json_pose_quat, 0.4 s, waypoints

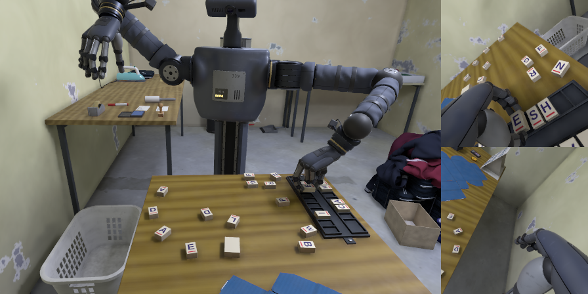R 478 -274 367, 0 0 -100, 100 0 0, 96, tips 15 -12 123, 21 106 124, 4 106 125, -13 107 122, -28 104 102. L 408 287 46, 0 -1 -100, -23 97 -1, 31, tips 15 -22 124, 24 -68 125, 7 -68 125, -10 -42 58, -22 -41 53. Base. Camera 1180 111 465, -92 -12 -38, -14 99 3
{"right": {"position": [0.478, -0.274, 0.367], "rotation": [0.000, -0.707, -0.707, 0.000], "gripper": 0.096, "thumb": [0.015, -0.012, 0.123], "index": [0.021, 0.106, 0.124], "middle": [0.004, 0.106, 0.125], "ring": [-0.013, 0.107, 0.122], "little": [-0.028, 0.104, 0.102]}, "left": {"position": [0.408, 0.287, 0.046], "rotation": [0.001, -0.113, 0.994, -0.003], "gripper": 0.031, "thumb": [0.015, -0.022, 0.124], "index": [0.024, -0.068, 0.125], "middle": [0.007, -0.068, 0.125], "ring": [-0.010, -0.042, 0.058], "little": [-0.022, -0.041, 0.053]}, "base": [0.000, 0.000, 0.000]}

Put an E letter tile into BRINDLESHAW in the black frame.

{"left": {"position": [0.408, 0.287, 0.042], "rotation": [0.001, -0.112, 0.994, -0.001], "gripper": 0.017, "thumb": [0.016, -0.029, 0.123], "index": [0.023, -0.065, 0.124], "middle": [0.006, -0.066, 0.124], "ring": [-0.010, -0.041, 0.058], "little": [-0.021, -0.041, 0.053]}}
